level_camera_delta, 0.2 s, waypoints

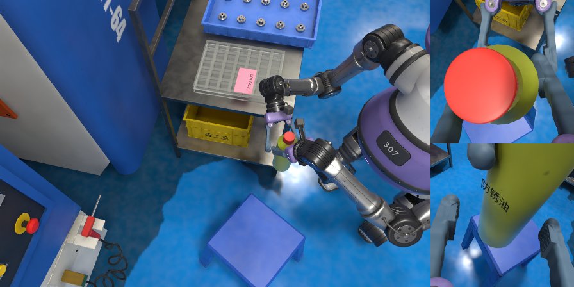R 188 1134 551, 16 42 -89, -98 0 -18, 92. L 186 1071 521, -27 80 53, 89 0 46, 64. Camera 1989, -4 89 45, 100 4 0

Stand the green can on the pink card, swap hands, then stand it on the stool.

R494484534500500500500 L491518465500495500481
